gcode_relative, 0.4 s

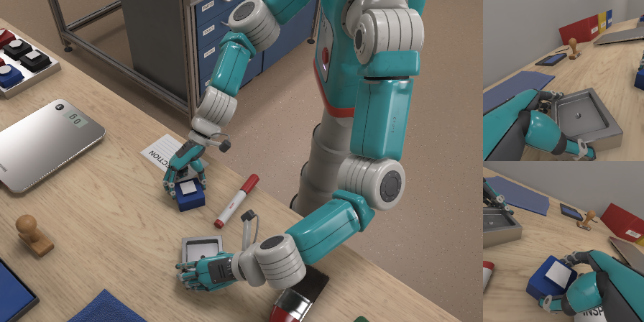R 351 197 25, -10 45 -89, 96 26 2, 45, tips 10 4 82, 16 59 83, 4 59 83, -7 26 41, -14 26 37. L 328 349 23, 22 -54 -81, -96 -29 -7, 63, tips 10 7 81, 16 -72 81, 2 -72 81, -9 -69 80, -19 -66 69. Camera 317 707 690, -8 -65 -75, -100 10 3

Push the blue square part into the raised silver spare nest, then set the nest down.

T1 G91 G1 X0.3 Y-0.3 Z22.2 A0.0 B0.0 C0.0 S30.4
T1 M100 (thumb) 0.1 1.0 -0.8
T1 M100 (ring) 0.1 -0.1 -2.4
T1 M100 (little) -0.1 0.0 -0.9
T2 G91 G1 X0.8 Y0.4 Z22.6 A0.0 B0.0 C0.0 S5.6
T2 M100 (index) -1.0 -1.1 0.6
T2 M100 (middle) 1.1 1.6 0.0
T2 M100 (ring) 2.5 0.8 0.3
